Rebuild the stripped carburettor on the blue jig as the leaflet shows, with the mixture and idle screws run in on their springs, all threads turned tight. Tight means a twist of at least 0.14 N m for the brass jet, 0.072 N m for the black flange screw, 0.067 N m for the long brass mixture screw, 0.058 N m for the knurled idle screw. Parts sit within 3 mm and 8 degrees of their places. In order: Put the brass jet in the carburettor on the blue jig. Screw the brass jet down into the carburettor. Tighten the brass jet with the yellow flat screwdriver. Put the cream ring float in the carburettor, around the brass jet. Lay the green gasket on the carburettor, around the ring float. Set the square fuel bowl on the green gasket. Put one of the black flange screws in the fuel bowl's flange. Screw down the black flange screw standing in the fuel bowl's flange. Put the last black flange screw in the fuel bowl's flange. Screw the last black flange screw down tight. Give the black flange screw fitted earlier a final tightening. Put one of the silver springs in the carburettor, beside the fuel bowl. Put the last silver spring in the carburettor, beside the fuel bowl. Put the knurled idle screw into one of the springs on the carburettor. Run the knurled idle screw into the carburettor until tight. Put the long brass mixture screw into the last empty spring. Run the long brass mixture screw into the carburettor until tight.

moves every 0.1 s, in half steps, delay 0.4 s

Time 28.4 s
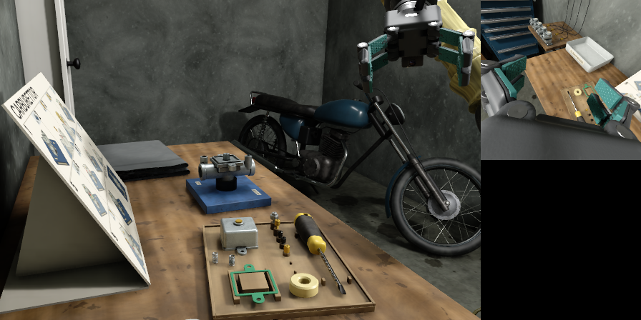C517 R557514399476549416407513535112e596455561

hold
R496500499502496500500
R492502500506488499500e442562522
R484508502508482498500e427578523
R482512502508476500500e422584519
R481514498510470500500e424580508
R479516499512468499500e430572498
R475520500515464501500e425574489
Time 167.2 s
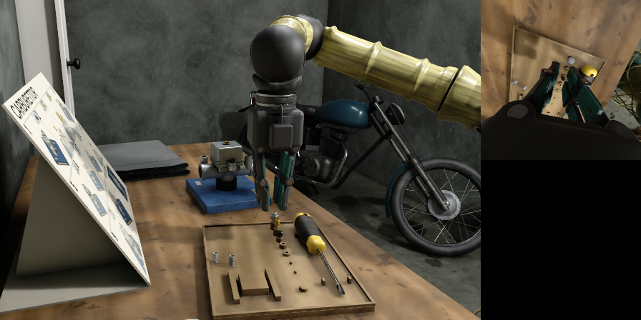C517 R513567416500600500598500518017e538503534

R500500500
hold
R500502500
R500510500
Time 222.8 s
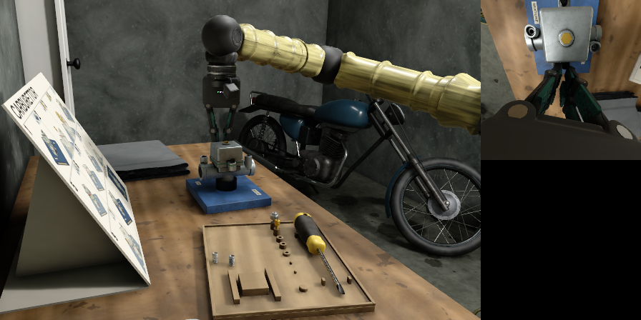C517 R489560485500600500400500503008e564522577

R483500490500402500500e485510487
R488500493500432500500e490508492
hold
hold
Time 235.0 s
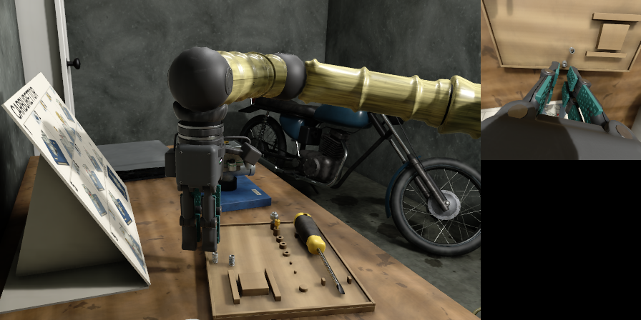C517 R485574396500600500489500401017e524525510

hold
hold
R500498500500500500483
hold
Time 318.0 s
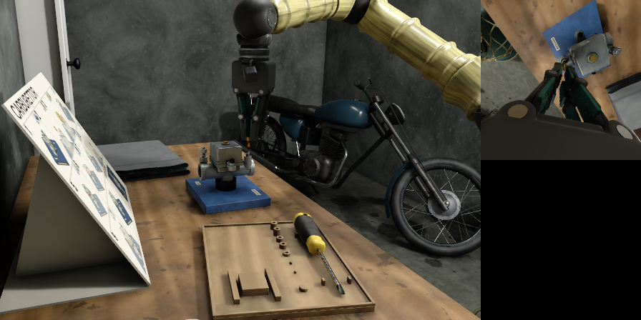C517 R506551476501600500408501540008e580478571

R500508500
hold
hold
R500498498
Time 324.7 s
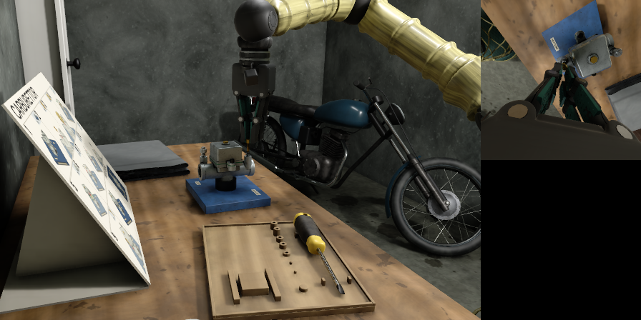C517 R505552476500600499408500540008e579479571

hold
R506500509
R510500516
R508498515
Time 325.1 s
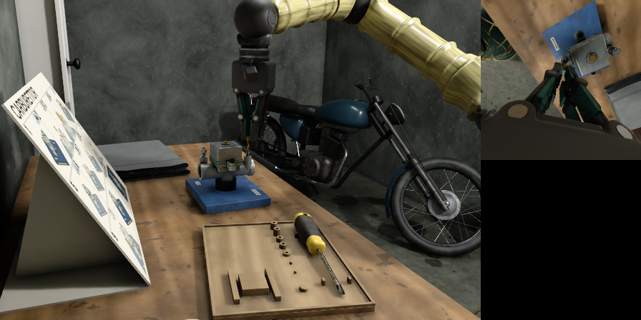C517 R505551476500600500408500540008e580478571

hold
R500500498501500498500
hold
hold
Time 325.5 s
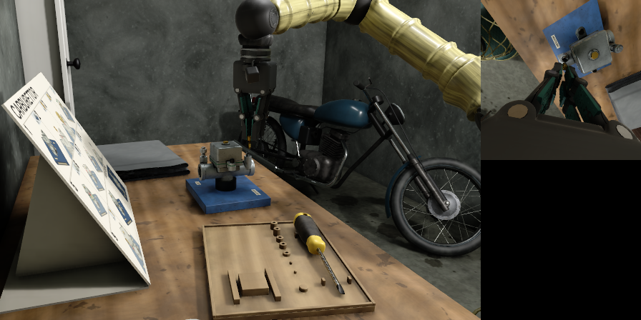C517 R506551478500600500408500540008e581479572

R497502488493502504500
R493504481485504508500
R495504487
hold
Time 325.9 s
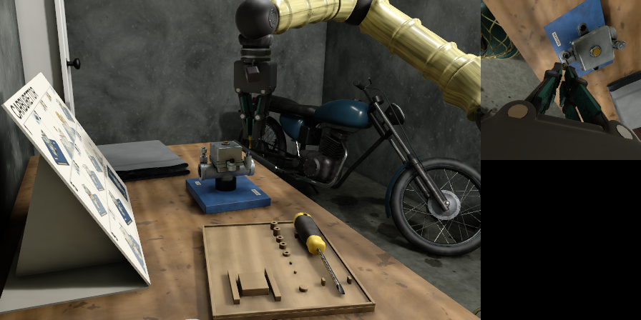C517 R507551479501600500408501540008e581479573

R500500498498500500500
hold
hold
hold
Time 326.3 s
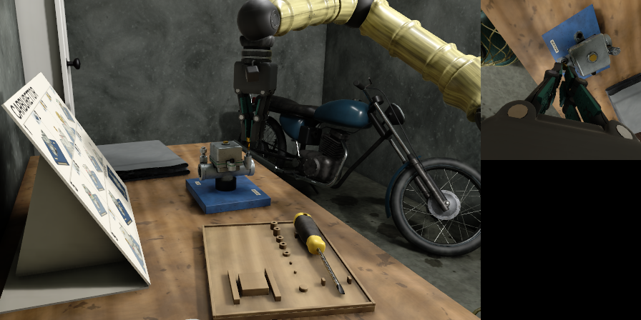C517 R506552477498600494409500541008e582481574

R501500498
R501506498
R500512498
hold
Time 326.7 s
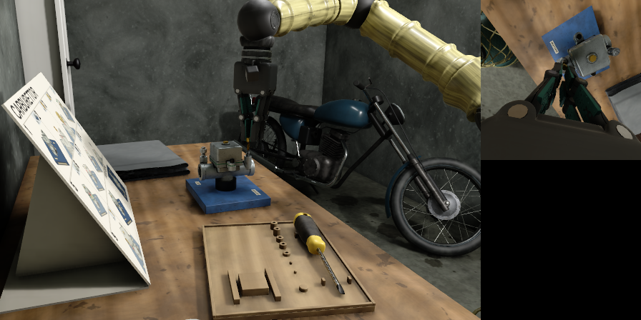C517 R506552477497600493409501541008e582481575

R500508500500502500500
hold
hold
hold
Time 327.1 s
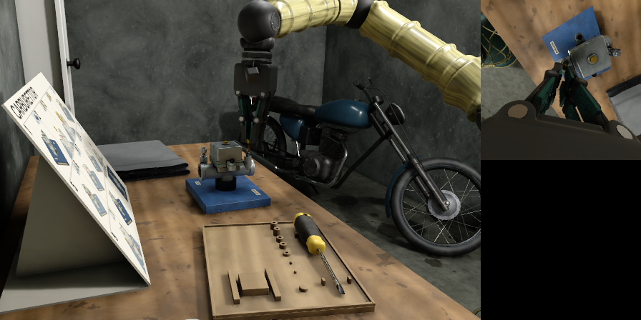C517 R506553476497600493409501541008e582482575

R500504500
hold
R498502499
hold
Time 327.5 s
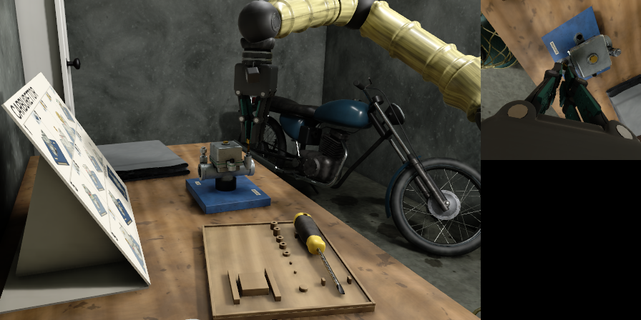C517 R506553476497600492409501542008e582482575

hold
hold
R499502502
hold
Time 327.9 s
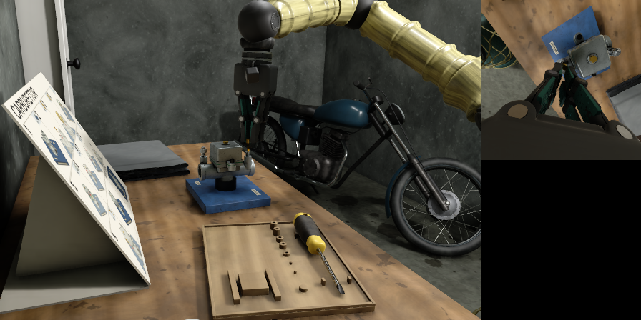C517 R506553476497600492409501542008e582482575

R500502500
R501500498
hold
hold
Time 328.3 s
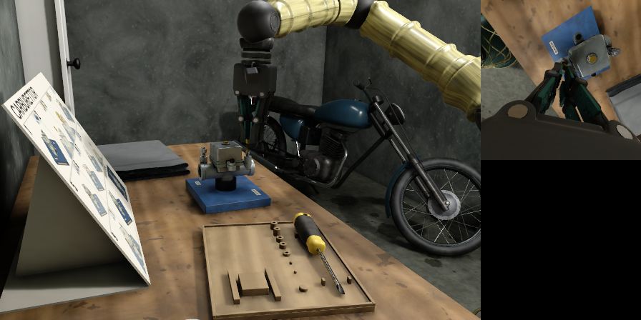C517 R505553477497600493409501542008e582482575

R502502500
hold
R501502498
hold
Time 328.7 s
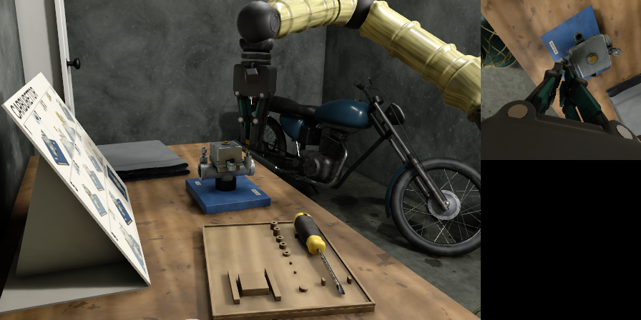C517 R505553476497600493409501542008e582482575

hold
hold
hold
R500500500
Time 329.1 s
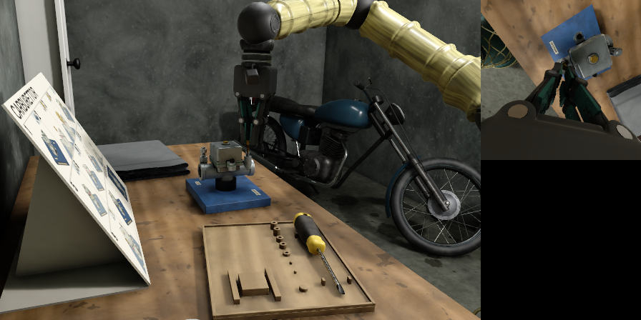C517 R506554476497600493409501542008e582482575

R500506500
R502512500
R501516498
R500516498
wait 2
R507502494500538500500
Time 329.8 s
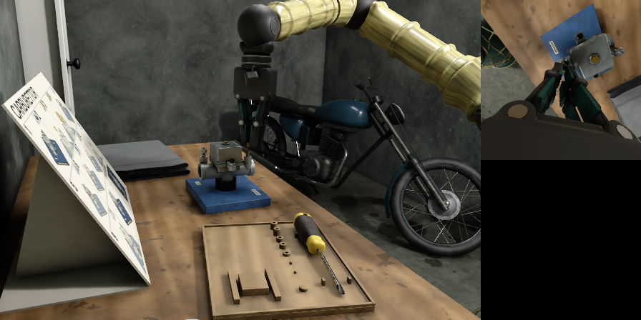C517 R506555476497600493409501542008e582482575

R514502490500578500500
R513502487500594500500
R510502483500596498500e505462476
R508502482498598499500
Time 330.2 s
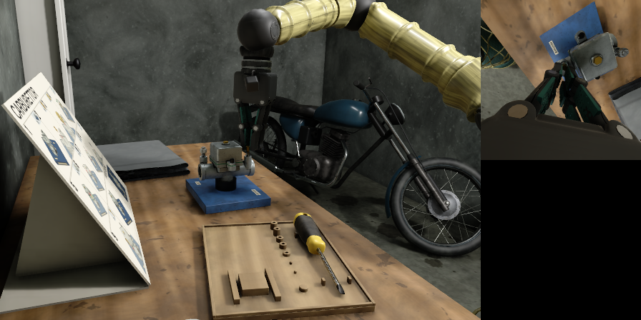C517 R506557476497600493409501542008e581483575

R506502480498598499500
R501502479498600499500
R499502478498604499500
R496500484498580499500
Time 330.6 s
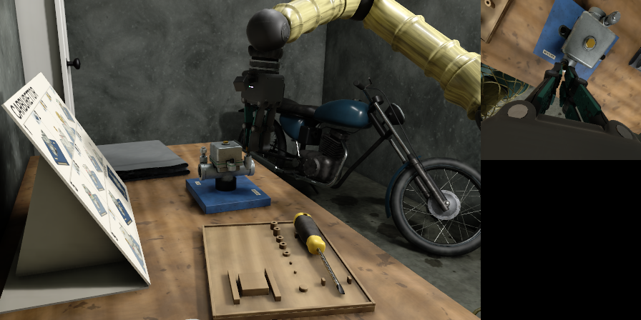C517 R508557475493600496445500583008e583475571

R498496492498540499500
R500494498
hold
hold
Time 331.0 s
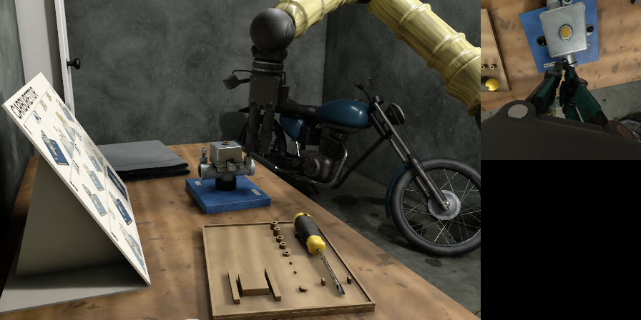C517 R509557470492600502526500597008e583463561

R501496498
R501500498500500502510
R501500498502500501506
hold
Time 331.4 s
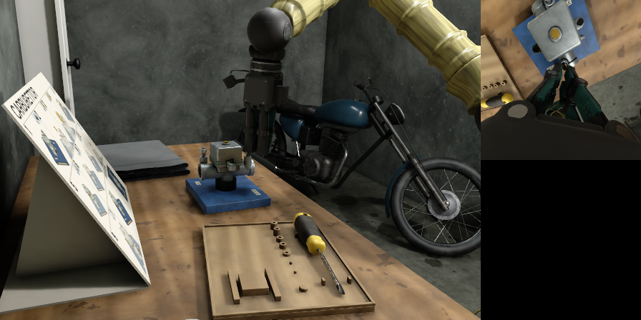C517 R508557469493600502542501591008e583461558

hold
R500500502500492498500
R502496508498460492500
R502494516497426486500
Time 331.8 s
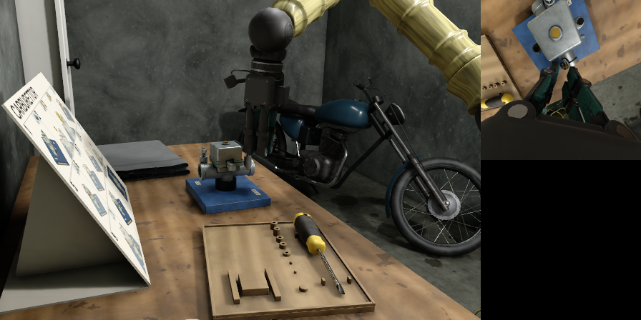C517 R509557469493600503543500591014e583460558

R501498520499406488500
R498502519501398496500
R495504515500396500500
R494504516500396500500
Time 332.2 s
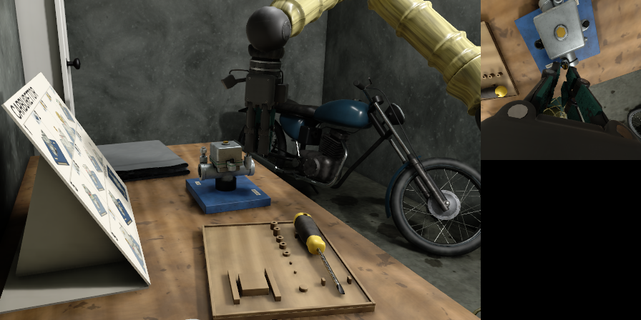C517 R509556470496600501523500597014e582463560

R490504517502396500500
R487504513502400501500
R491502506500430500500
R496500501500470500500
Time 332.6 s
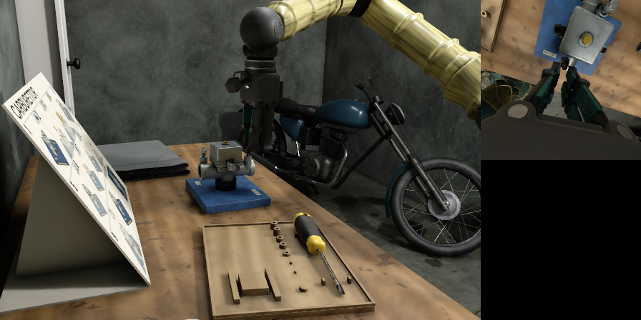C517 R508557474500600500450500587014e580474568

hold
hold
R507500494500544500486
R514500489500586500500e507476488
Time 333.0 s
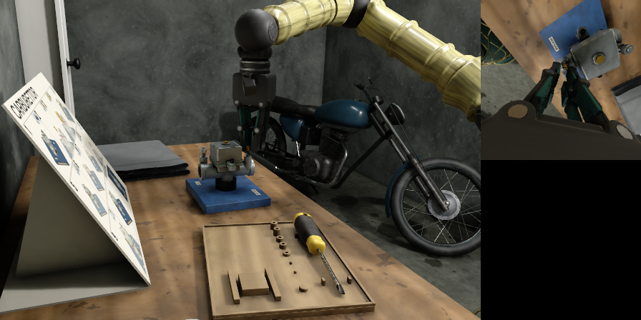C517 R506557477500600499410500543014e579481572

R514498482500600500500
R510498481498602500500
R507498480498602499500
R503498479498604499500
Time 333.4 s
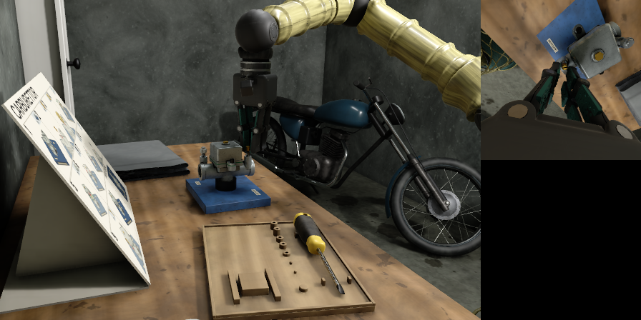C517 R507558476500600500421500561010e579480571

R499498478500606500500
R495498481500602500510
R496498493500534500506
R502498510500448502500
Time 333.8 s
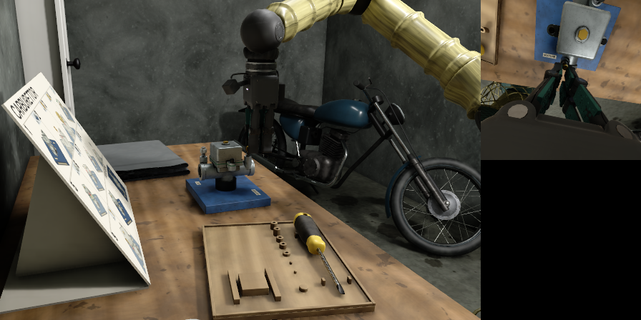C517 R509558472500600500485500599008e580472566

R503502522500404502500
R501500520500396500500
R494500516500396500500
R492500516500396502500
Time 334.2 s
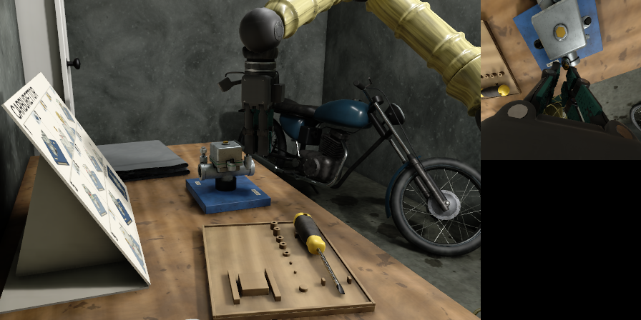C517 R509557470500600500527500596014e581464559

R490500517502398501500
R487500513502398500500
R491500504500442500486
R505500495500526500500e500498500
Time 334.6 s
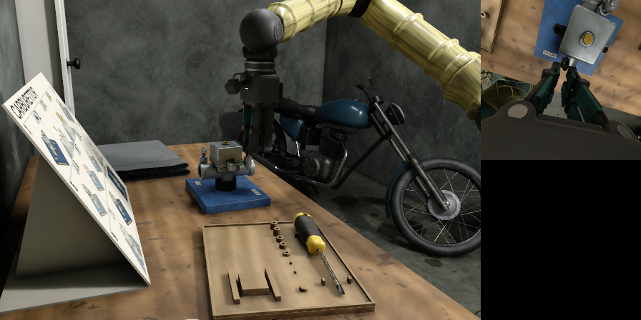C517 R508557474500600500451500587014e580474568

R514498489500584500500
R515498484500604500500
R510498481500604498500
R507498480498604499500
